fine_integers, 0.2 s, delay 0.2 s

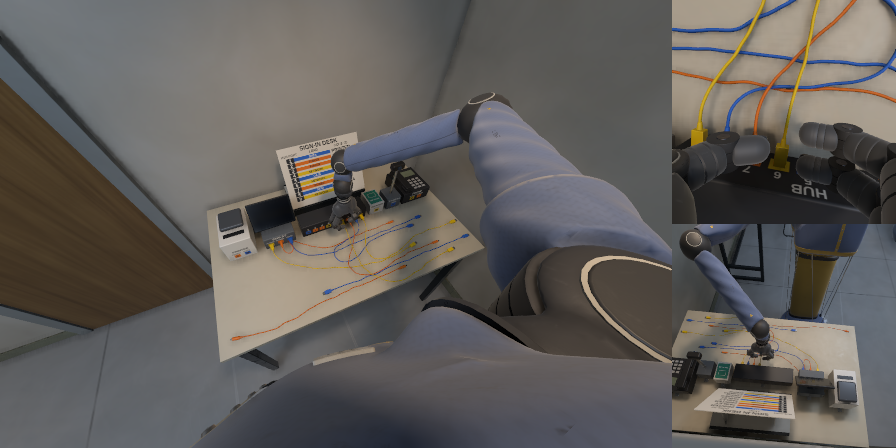R 724 -334 78, 1 -9 -100, -10 99 -9, 22, tips 0 -23 159, 15 22 160, -15 22 160. Base. Camera 127 -36 938, 56 -23 -79, -38 -92 0
72417,-33407,7847,-1554,31277,-1461,2246,0,-2334,15864,1517,2160,16027,-1517,2163,15994,0,0,0

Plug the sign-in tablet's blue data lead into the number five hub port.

71363,-34853,8599,-1141,31281,-1480,2612,0,-2534,15864,1517,2360,16027,-1517,2363,15994,-4,-3,-1
